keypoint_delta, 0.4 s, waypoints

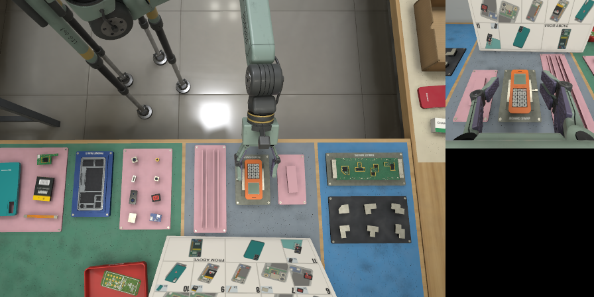R 94 682 36, 1 61 -79, -100 0 -1, 79. Base. Camera 775, 0 99 14, 100 0 0

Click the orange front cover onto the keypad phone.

R499450543543501503460500499 B500500500
